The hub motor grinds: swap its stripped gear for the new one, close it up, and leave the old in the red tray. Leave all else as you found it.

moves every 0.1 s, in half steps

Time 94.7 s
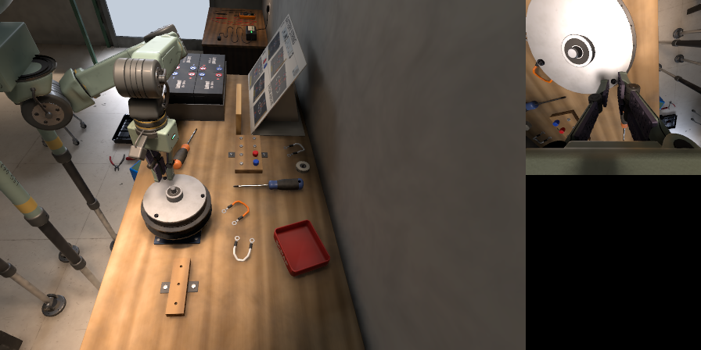C547 R448629370500600500405500530014e437590457

R506500497500622500500e501498496
R506500497500622500500e503500493
R503500495500620500500e501496496
R503500493500620500500e503502495
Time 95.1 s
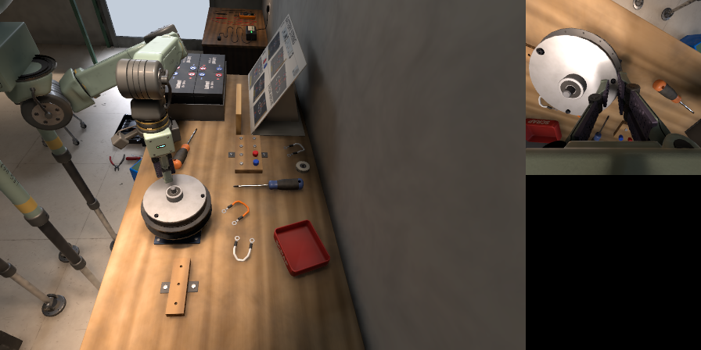C547 R450629370500600500464500593014e437590457

R501500494500620500500e501496494
R501500494500622500500e505506493
R499500494500620500500e503500495
R497500494500620500500e507510493
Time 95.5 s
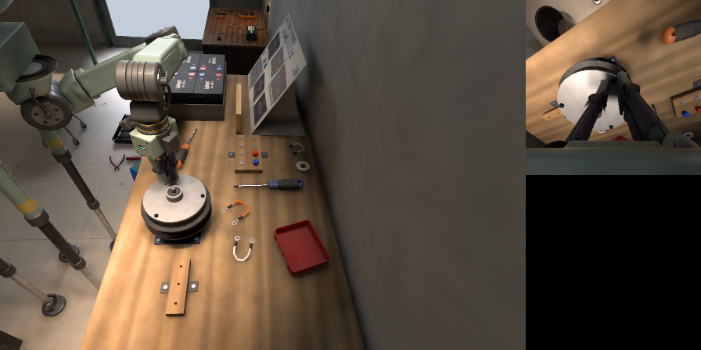C547 R449629368500600500551500586014e438590455

R495500495500620500500e501500496
R495502497500610500500e503504495
R498500498500572500500
R498500498500526500500
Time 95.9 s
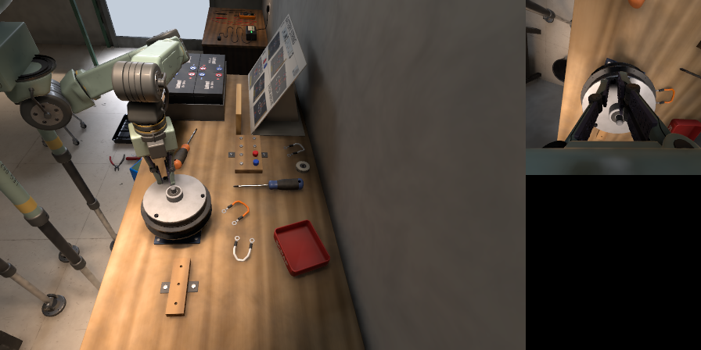C547 R449629368500600500593500538014e439592454

hold
hold
R502500502500450500493
R505500503500400500500
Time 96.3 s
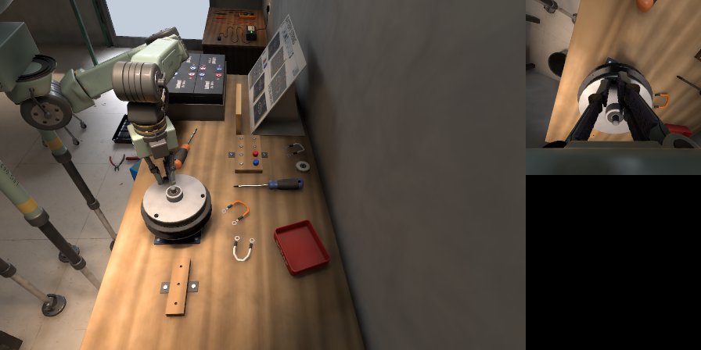C547 R449629368500600500581500559012e438590454

R505500505500382500500
R505500505500380500500e472448511
R503500506500380500500e479468510
R501500506500380500497e491490508
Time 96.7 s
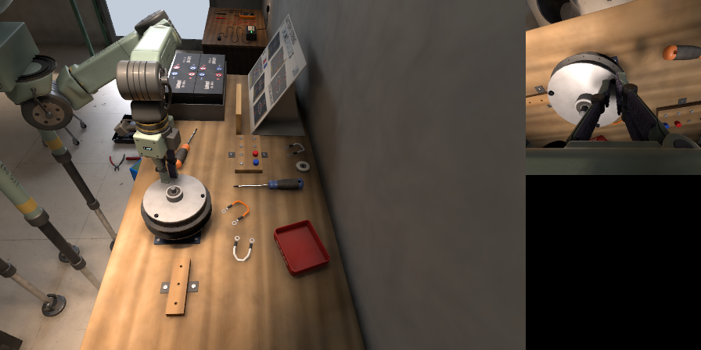C547 R450629369500600500506500600008e434582457

R499500506500380500500e497502507
R497500507500378500500e499502504
R497500505500378500500e495494505
R497500505500378500500e497498505
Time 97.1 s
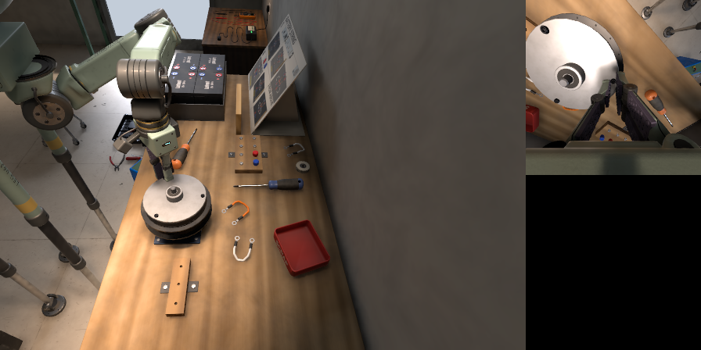C547 R449629370500600500426500567008e433581458

R494500503500380500500e494494503
R494500501500378500500e496496503
R494500499500380500500e502504500
R494500499500380500500e498496498
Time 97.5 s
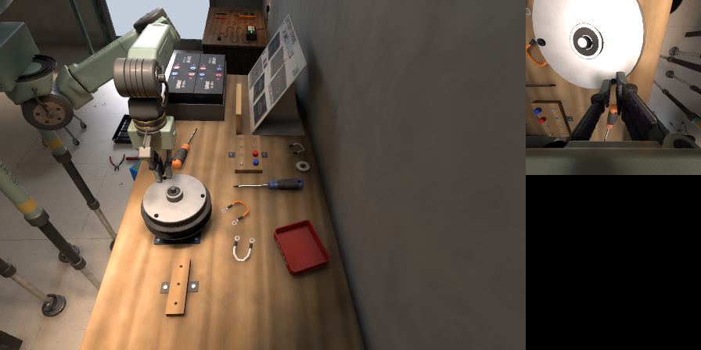C547 R448629371500600500401500484008e432581459

R495500497500380500500e500496498
R495500497500378500500e504504497
R497500494500378500500e503502495
R497500494500380500500e503502495
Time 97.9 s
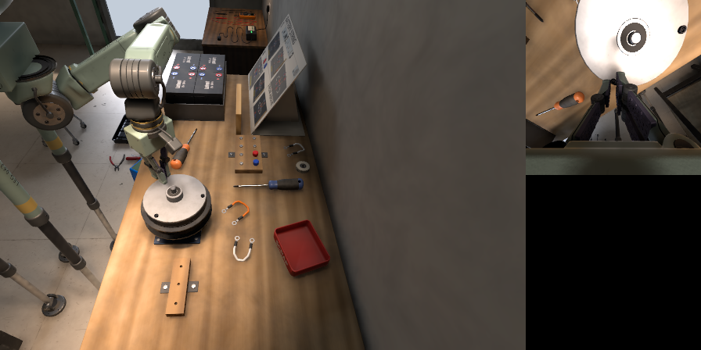C547 R447629370500600500451500413008e432581458

R499500494500378500500e507508495
R501500494500380500500e505504495
R501500494500378500500e503500495
R503500493500378500500e505506495
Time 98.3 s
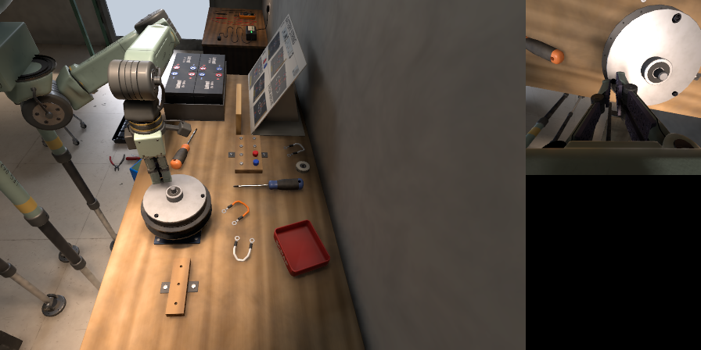C547 R447629368500600500537500407008e433581457

R503500495500380500500e501498496
R505500495500378498500e501498496
R506500497500380498500
R506500497500386500500e481464497
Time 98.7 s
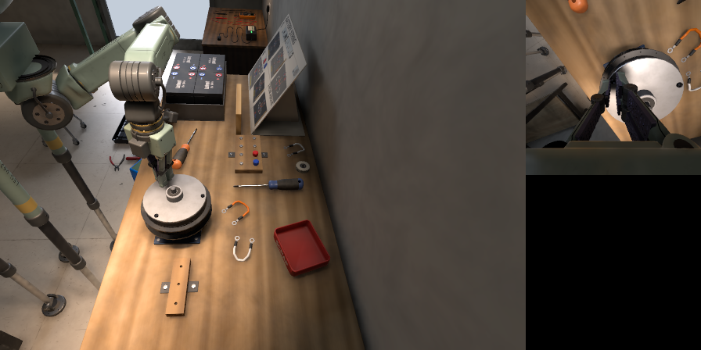C547 R448629368500600500596500471008e433579456

R504500499500430500500
R502500500500476500500
hold
hold
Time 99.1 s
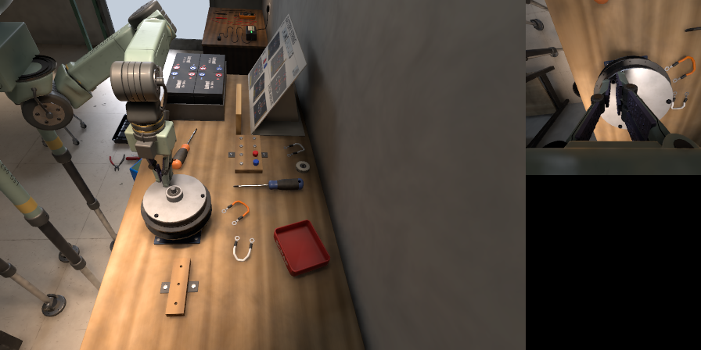C547 R448629367500600500600500491008e431576456

R498500500500550500506
R494500501500600500500
R494500503500620500500e529558501
R495500505500622500500
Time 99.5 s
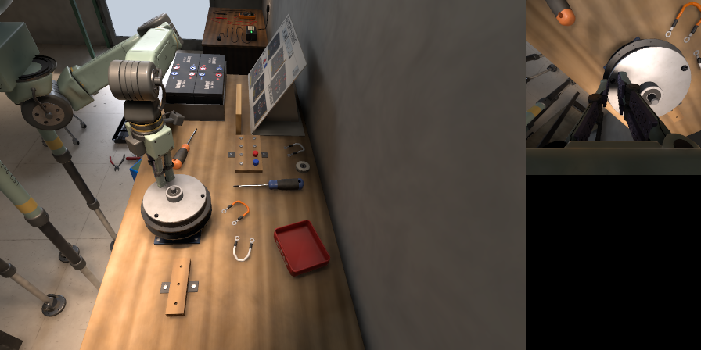C547 R447629368500600500571500430014e435583456

R497500507500622500500
R497500507500620500500e508520501
R499502506500620500500e499502504
R499500506500622500500e499502504
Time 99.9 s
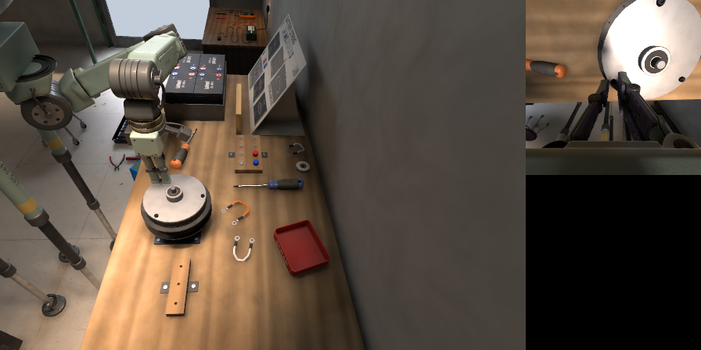C547 R447629369500600500490500400014e437589457

R501500506500622500500e497498505
R503500506500620500500e500504502
R505500505500620500500e498500502
R507500503500622500500e500502502
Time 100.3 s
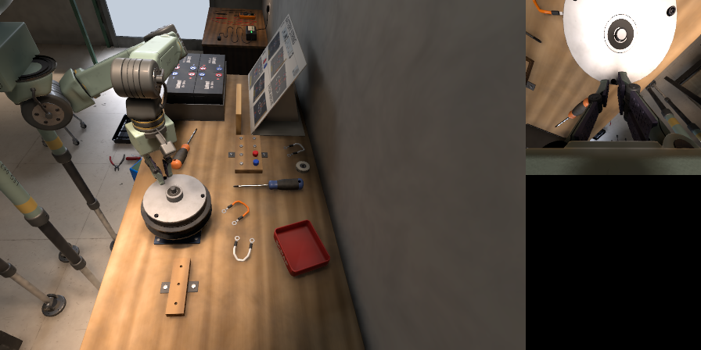C547 R447629370500600500416500445014e437590457

R507500503500622500500e500500500
R506500501500622500500e498498502
R506500499500622500500e502504500
R506500499500620500500e500498498
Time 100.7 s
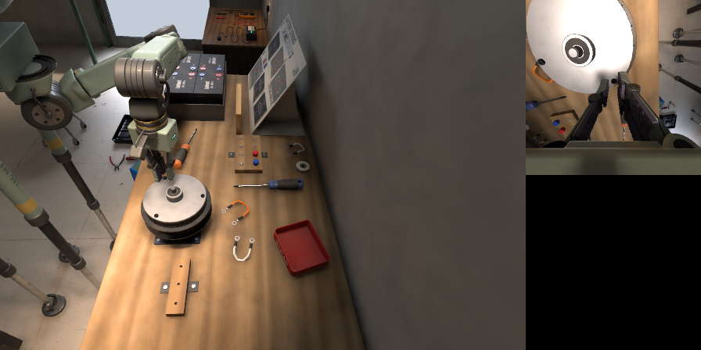C547 R449629370500600500405500530014e437590457

R506500497500622500500e502502498
R505500495500622500500e502498498
R503500493500620500500e501496496
R503500493500622500500e502500498
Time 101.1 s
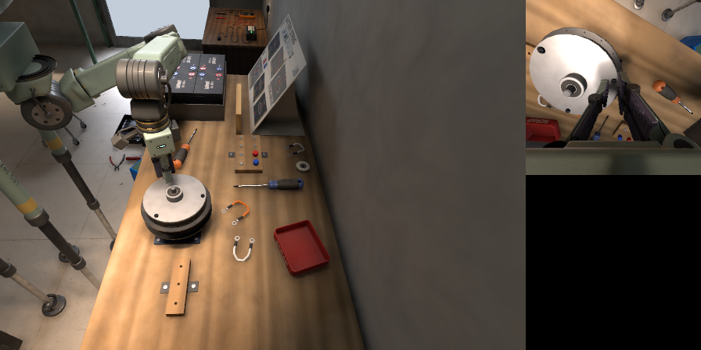C547 R450629369500600500464500593014e437590456

R501500494500622500500e500496498
R499500494500622500500e505506495
R497500494500620500500e503502495
R497500494500622500500e505506495
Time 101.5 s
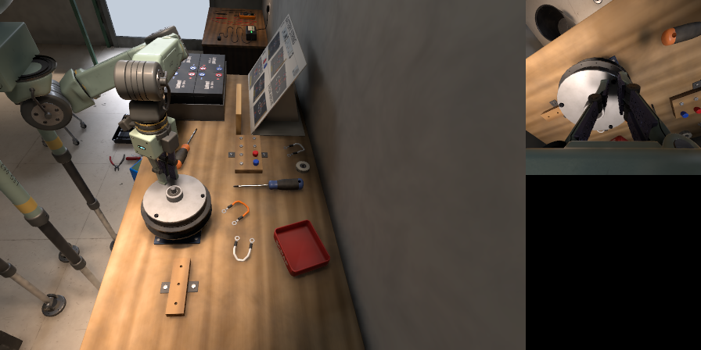C547 R449629368500600500550500586014e438590455

R497500496500622500500e505506493
R495500497500614500500e503504495
R497500496500570500500
R498500498500528500500
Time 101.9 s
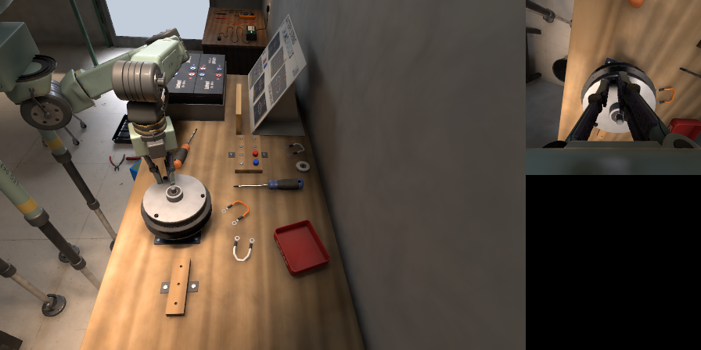C547 R449629367500600500593500538014e439591454

R500500500
hold
R500500500500490500493
R502500502500450500500
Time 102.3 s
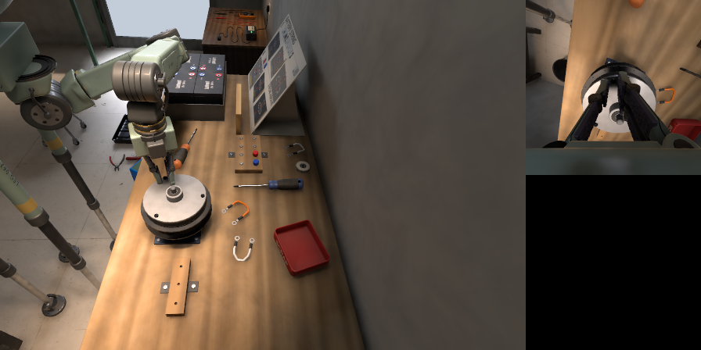C547 R449629368500600500590500544013e439591454

R505500503500406500500e479458510
R505500505500384500500
R503500506500378500497
R501500506500378500500e487480506
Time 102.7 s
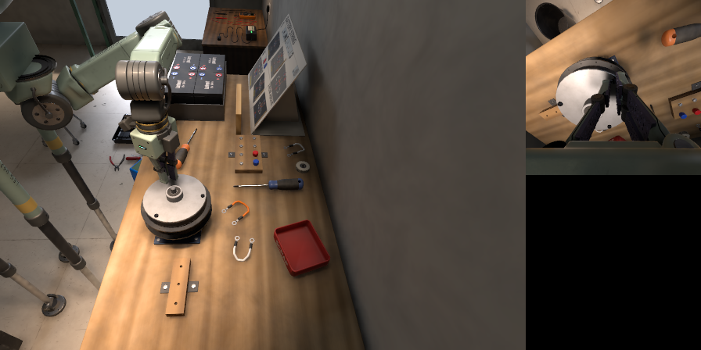C547 R450629369500600500527500596008e434582456

R501500506500378500500e497500505
R499500506500382500500e495496505
R497500505500380500500e497500505
R497500505500378500500e495494505
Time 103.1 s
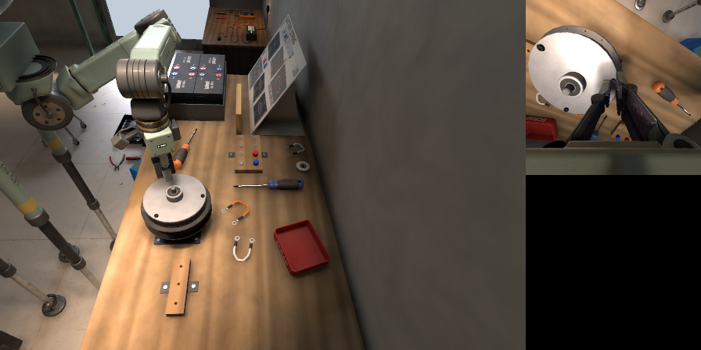C547 R449629370500600500443500582008e433582458

R496500503500380500500e497498505
R494500503500378500500e498498502
R494500501500380500500e496496503
R494500499500378500500e500502502
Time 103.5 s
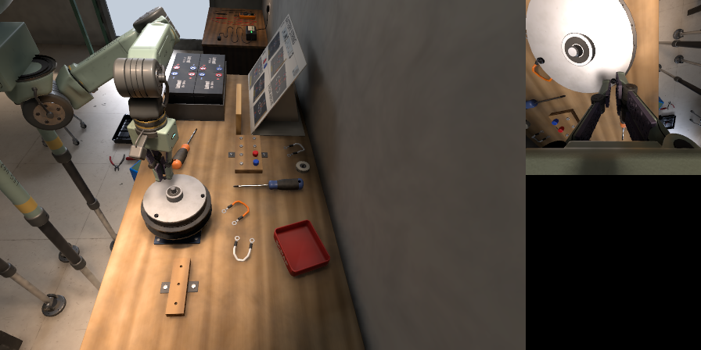C547 R448629371500600500400500507008e432580459

R494500499500376500500e500500500
R495500497498376500500e498496500
R495500497500378500500e502502498
R497500494500380500500e505506495
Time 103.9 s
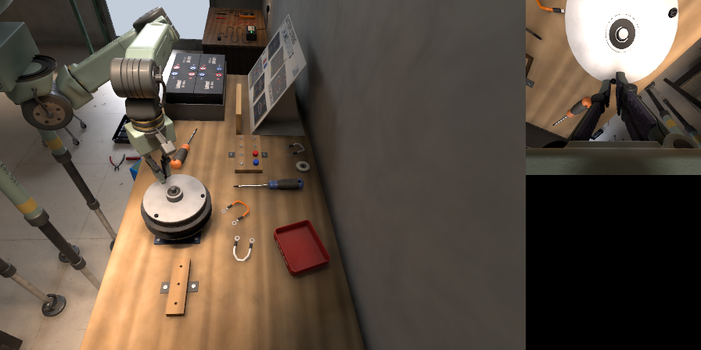C547 R447629370500600500432500426008e432581458

R499500494500380500500e503500495
R499500494500378500500e505504495
R501500494500378500500e507508495
R503500493500380498500e503502495
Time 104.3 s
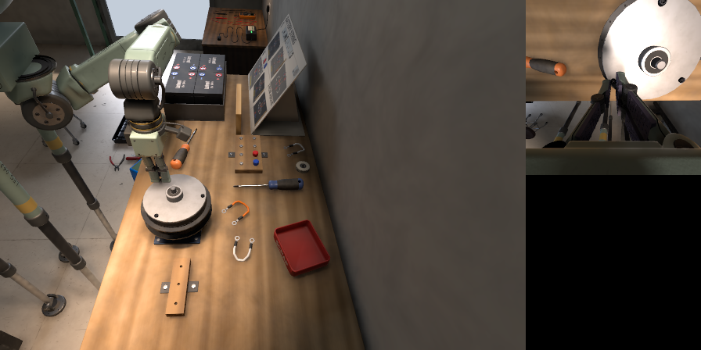C547 R446629369499600500516500401008e433581457

R503500493500378498500e503502495
R505500495500378500500e501500496
R505500495500378500500e499494496
R506500497500380500500
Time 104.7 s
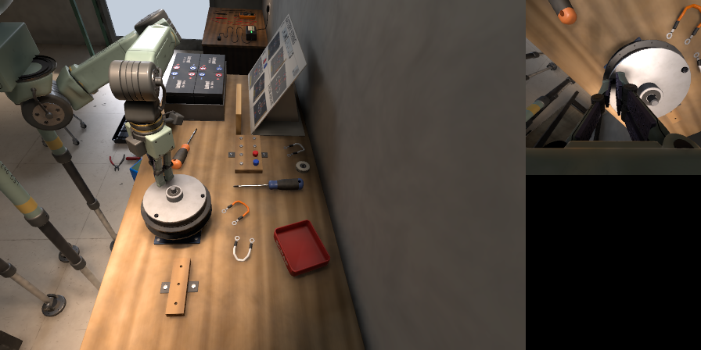C547 R447629368500600500586500450008e434581456

R506500499500386498500e477458498
R504500499500426498500
R502500500500472500500
hold
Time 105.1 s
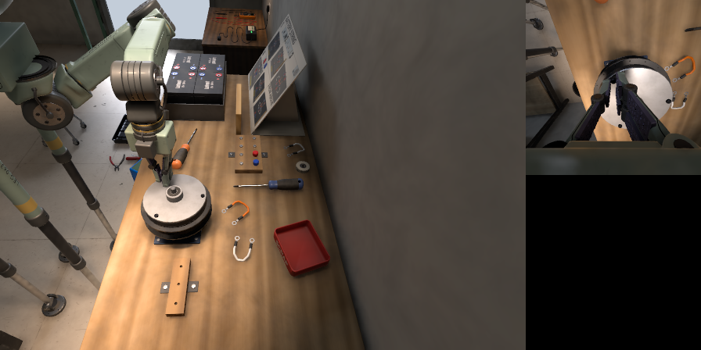C547 R448629367500600500600500492008e430575456

hold
R498500500500550500506
R494500503500600500500
R494500503500622500500e531558501
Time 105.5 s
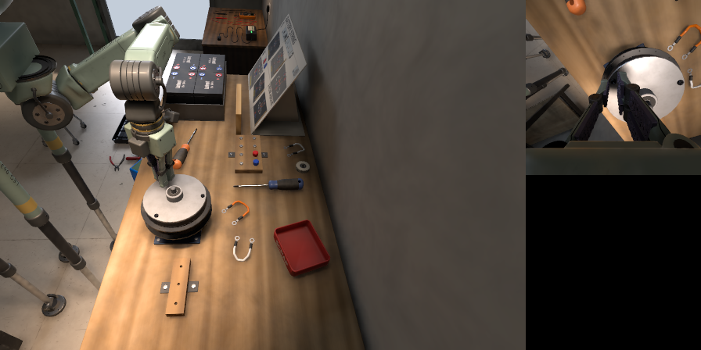C547 R447629368500600500585500447014e433579456

R494500503500620500500
R497500505500620500500
R497500507502620500500e513532502
R499500506500622500500e504514501
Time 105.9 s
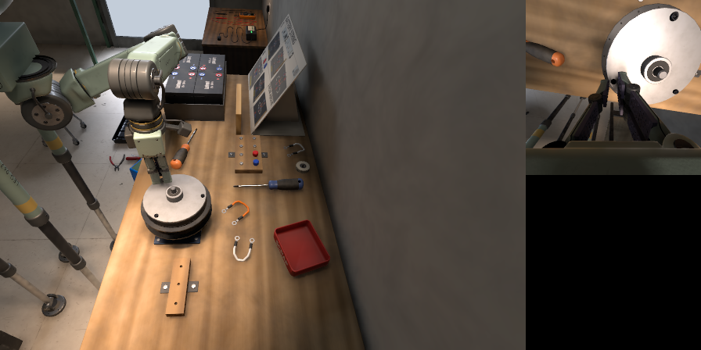C547 R447629369500600500513500401014e437590456

R499500506500620500500e497500507
R501500506500624500500e495496507
R503500506500622500500e499500504
R505500505500622500500e497498505
